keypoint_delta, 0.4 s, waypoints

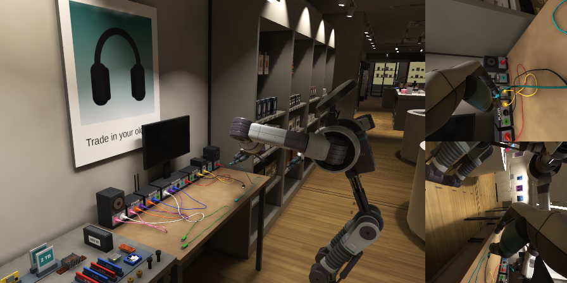R 578 697 2096, -74 66 -8, 0 -11 -99, 16, tips 21 33 153, 23 84 155, 9 54 92. L 159 663 2068, -76 65 2, 7 11 -99, 2, tips 18 -42 153, 25 -73 156, 9 -56 78. Base. Camera 835, 0 24 97, 100 -1 0

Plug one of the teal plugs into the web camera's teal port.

R500500500500501505500500496t500500500i500500500m500500500 L455535569508500571520500561t504482495i502518494m500500501 B500500500
